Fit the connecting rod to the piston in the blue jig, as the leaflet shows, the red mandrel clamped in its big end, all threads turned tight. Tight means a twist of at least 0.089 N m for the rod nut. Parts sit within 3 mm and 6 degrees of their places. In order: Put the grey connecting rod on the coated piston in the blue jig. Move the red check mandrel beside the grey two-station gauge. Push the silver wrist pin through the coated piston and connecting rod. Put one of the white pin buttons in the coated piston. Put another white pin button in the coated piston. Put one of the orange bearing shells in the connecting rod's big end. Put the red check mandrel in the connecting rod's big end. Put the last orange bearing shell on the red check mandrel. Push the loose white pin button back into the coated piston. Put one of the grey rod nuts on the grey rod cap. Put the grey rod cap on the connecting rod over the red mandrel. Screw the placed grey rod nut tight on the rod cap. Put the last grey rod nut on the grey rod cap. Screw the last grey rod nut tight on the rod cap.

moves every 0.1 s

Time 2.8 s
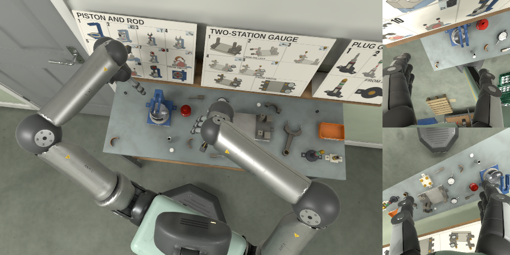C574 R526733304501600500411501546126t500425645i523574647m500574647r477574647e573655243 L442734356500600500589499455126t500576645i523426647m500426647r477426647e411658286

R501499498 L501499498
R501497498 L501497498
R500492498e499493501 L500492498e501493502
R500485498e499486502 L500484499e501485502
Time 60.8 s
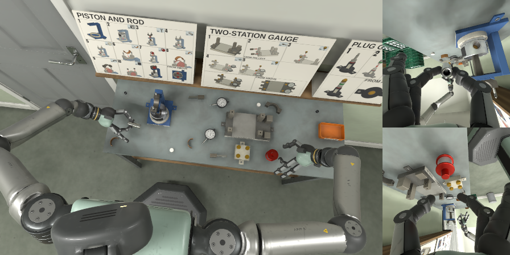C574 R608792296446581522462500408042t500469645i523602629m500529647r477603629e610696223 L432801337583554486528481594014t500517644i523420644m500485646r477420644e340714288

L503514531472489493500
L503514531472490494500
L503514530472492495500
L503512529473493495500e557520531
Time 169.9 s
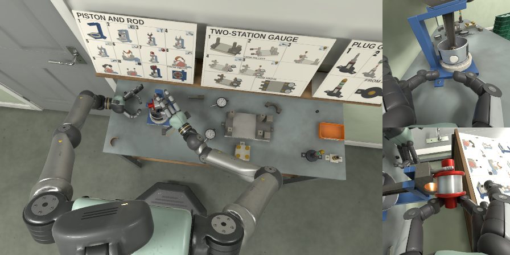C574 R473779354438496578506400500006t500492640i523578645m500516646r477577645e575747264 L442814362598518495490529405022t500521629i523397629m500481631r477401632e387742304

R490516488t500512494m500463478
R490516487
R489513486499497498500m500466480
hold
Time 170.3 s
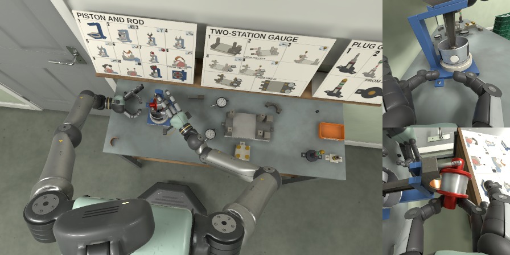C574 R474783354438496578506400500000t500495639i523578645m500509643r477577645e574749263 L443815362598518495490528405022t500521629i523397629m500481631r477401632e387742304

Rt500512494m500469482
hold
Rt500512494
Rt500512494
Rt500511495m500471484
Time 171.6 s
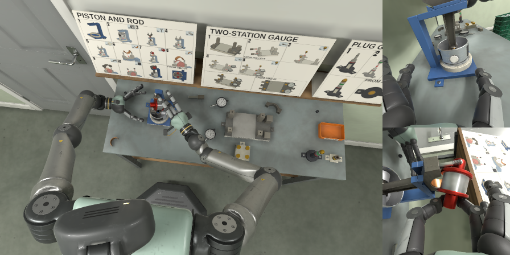C574 R474783354438497578506400501000t500496640i523578645m500508644r477577645e574748263 L443814362598518495490528405122t500569647i523397629m500429648r477398630e387742304

Lm500498499
Rt500508495m500475486 L498496496502500499500t500499499m500502499
Rt500505497m500479490 L499492494507500499500t500495500m500506500
Rt500503499m500483493 L500488492512499500500t500492500m500509500e484499496
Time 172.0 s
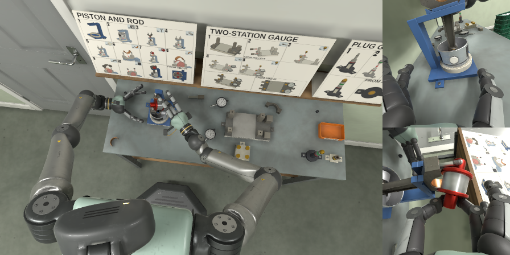C574 R474783354438497578506400501000t500495640i523578645m500508644r477577645e574748263 L443813362598517496491533406126t500572645i523397629m500429647r477397629e384742303

Rt500502499m500485494 L500485490515499500500t500490500m500510500e477503489
Rt500501500m500487495 L501483489518500500500t500490500m500511500e466509478
R484505487t500501500m500488496 L501481488520500501500t500492499m500511499e461514468
Rt500500501m500489496 L500476487524499502500t500494499m500511499
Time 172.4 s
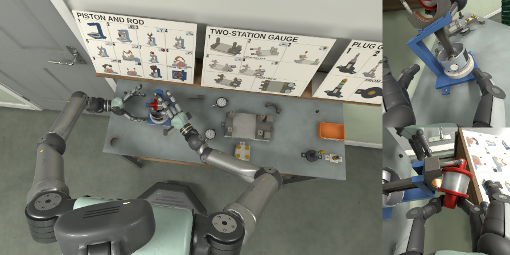C574 R474783354438497578506400501000t500494641i523578645m500509644r477577645e575748263 L444807359598519502491556418102t500561646i523397629m500442647r477397629e369746293

Rm500490497 L500473487528499502500t500495500m500511500
Rt500499501m500492498 L501472487529499503500t500494500m500511500
Rt500498501m500493499 L502473488529499503500t500493500m500511501
Rt500497501i500502499m500496499r500502499 L501473488529499504500t500491500m500512500
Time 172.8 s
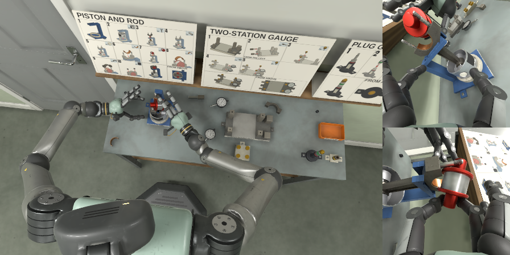C574 R474783354438497578506400501000t500493642i523578645m500509645r477577645e575748263 L445797355597521511489582444086t500556645i523397629m500453646r477397629e354750276

Ri500505498m500497500r500505498 L501473487529499505500t500491500m500512500
R484505487t500495503i500520489m500503502r500520488 L501474486528500506500t500491500m500512500
Rt500495502i500519489m500503502 L501474487528500506500t500491500m500512500
Ri500517488m500503502r500516489 L501474488528500506500t500491500m500511500
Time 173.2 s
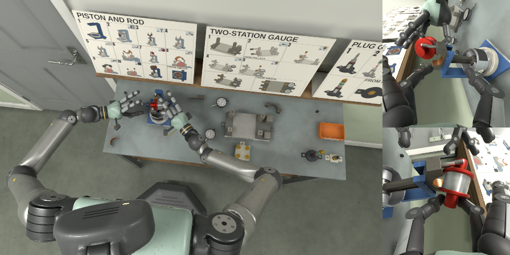C574 R474784354438498578505400502004t500489644i523593637m500511646r477592637e575748263 L447784350595523523480597489060t500546645i523397629m500468647r477397629e345748265

Rm500502502r500510492 L501474487527500508500t500491500m500505500
Ri500504496r500507495 L501474487527499509500t500491500m500504500
Ri500503498 L501477487525500508500t500490500
Ri500505495 L500482490519500506500t500489500
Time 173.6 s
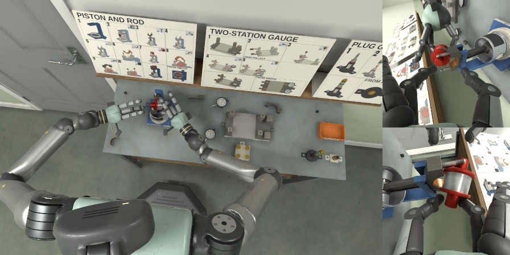C574 R474784354438498578505400502008t500487645i523597634m500512646r477603629e574749263 L448774345592524532467590527044t500537645i523397629m500475647r477397629e338742259

Ri500506494 L499487493513500504500t500498499m500503499
Ri500504497 L498493495507500502500t500491498i500503503m500514496r500503503
Lt500497500i500499500m500501500r500500501
Lt500495500m500497501
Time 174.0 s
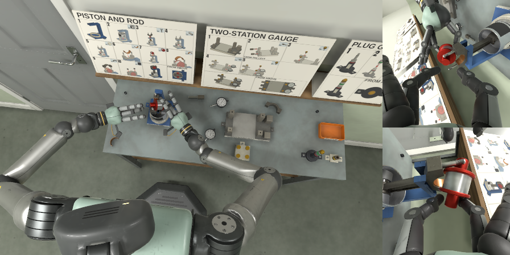C574 R474784354438498578505400502008t500487645i523603629m500512646r477603629e574749263 L448771344591524535463585538028t500529644i523398630m500483645r477398630e336741257

Li500499499r500499499
Rm500500502 Lt500497500
Lt500498500
hold
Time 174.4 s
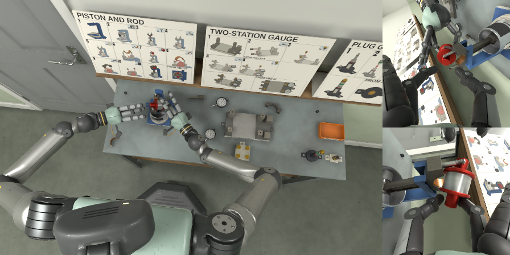C574 R474784354438498578505400502008t500487645i523603629m500512647r477603629e574749263 L449771344591523535463585538033t500526645i523398630m500476647r477399630e336741257

hold
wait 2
L497498498
Rm500499500 L495499498
hold
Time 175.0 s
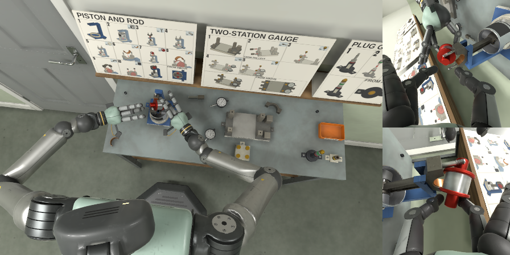C574 R474784354438498578505400502008t500487645i523603629m500512647r477603629e574749263 L448771344591523535463585538032t500526645i523399630m500476647r477399630e336741257

hold
hold
L503499499500498501500
L510499501500496501500
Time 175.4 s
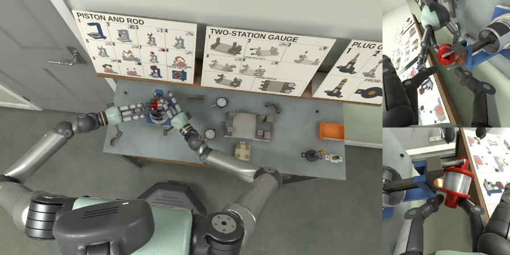C574 R474784354438498578505400502008t500487645i523603629m500512647r477603629e574749263 L450771344590524537462585537032t500526645i523399630m500476647r477399630e337741257

L513499503500495501500
Rm500499500 L512500503500495502500
L510501503
L508501502
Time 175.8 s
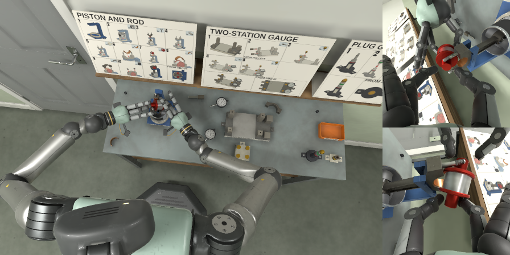C574 R474784354438498578505400502008t500487645i523603629m500512647r477603629e574749263 L456772347587526542458584535032t500526645i523399630m500476647r477399630e341746259

L507501502
L506501502
Rm500498500 L506501502
L505501501
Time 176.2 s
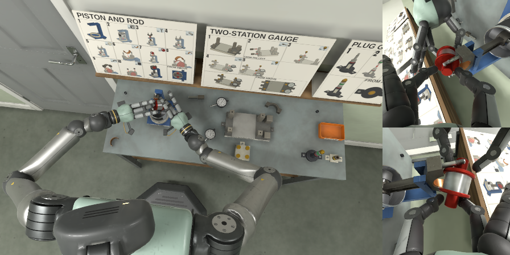C574 R474784354438498578505400502008t500487645i523603629m500512647r477603629e574749263 L460773349587526541458584535032t500526645i523399630m500476647r477399630e344749261

L502500500
hold
hold
Rm500498500 L498499498
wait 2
Lt500497500m500503500
L497500499t500493500m500507500
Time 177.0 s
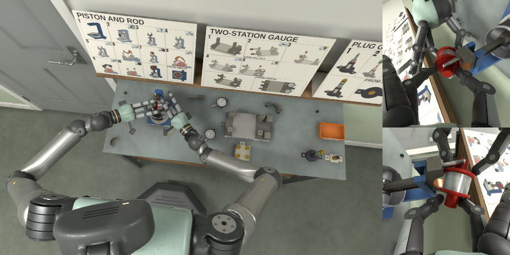C574 R474784354438498578505400502008t500487645i523603629m500512647r477603629e574749263 L460773349587526541458584535032t500525645i523399630m500476647r477399630e345750262

Rm500497500 Lt500490500m500510500
Lt500499500m500503500
Lt500497498i500500499m500505497r500500499
Lt500497498i500501501r500501501
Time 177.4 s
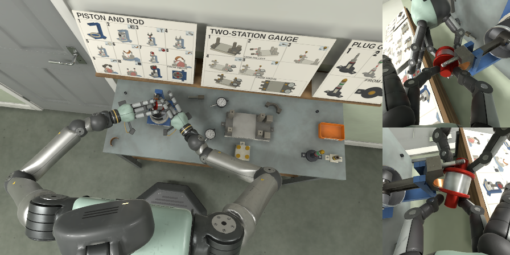C574 R474784354438498578505400502008t500487645i523603629m500512647r477603629e574749263 L460774349587526541458584534023t500522645i523399631m500481646r477399631e345749262

Li500501501m500504498r500501501
hold
Li500501500
Li500501500r500501500
hold
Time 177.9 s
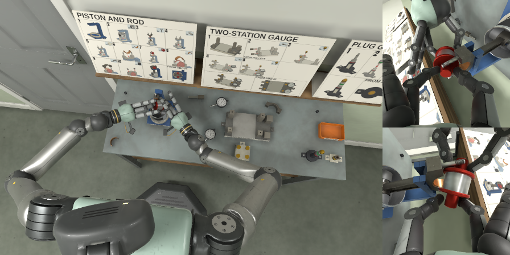C574 R474784354438498579505400502008t500487645i523603629m500512647r477603629e574749263 L460774349587527542458584534023t500523645i523402633m500482645r477400632e345749262

Li500502502
Rm500497499 Lr500502502
hold
hold
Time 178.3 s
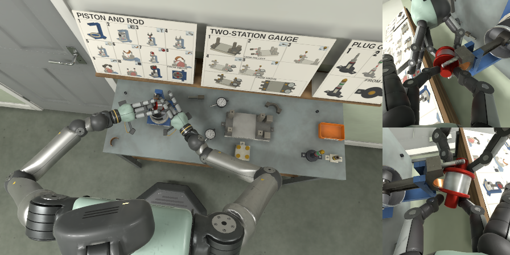C574 R474784354438498578505400502008t500487645i523603629m500512646r477603629e574749263 L460774349587527542458584534023t500523645i523403634m500482645r477402633e345749262

R486503488 Li500499499
R488502489500498499500 Lr500500499
R489502491m500496500 Lr500499499
R491502492 Lt500495499i500501500m500506499r500500499
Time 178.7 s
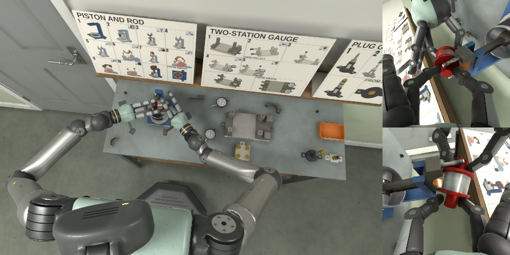C574 R474784354438498579506400502007t500487645i523603629m500511646r477603629e574749263 L460773349587526542458584535020t500520644i523403634m500483645r477404634e345750262

R492501493501499499500 Lt500494499i500503502m500507498r500502501
R493501494 Lt500494498i500505504m500509497r500505504
R493502494m500498500 Lt500493498i500506504m500511496
Rm500499500 Lt500492498i500507504m500512496r500505504
